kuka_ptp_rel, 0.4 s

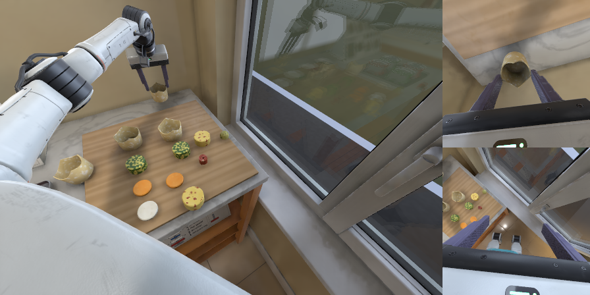R joints 155 11 -89 64 129 -116 63, 347 -51 536, 34 0 -94, 0 -100 0, 128. L joints 83 44 -62 39 -124 83 38, 642 568 102, 25 26 -93, -72 70 0, 71. Torso joints 316. Head 25 48. Camera 141 33 463, 61 28 -74, 42 -91 0

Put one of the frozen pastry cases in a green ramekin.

R: PTP_REL {A1 0.01, A2 -0.08, A3 0.00, A4 -0.10, A5 -0.01, A6 -0.03, A7 -0.02}
L: PTP_REL {A1 2.09, A2 8.21, A3 1.66, A4 14.60, A5 3.73, A6 7.98, A7 -3.56}
L: GRIP(69.3)
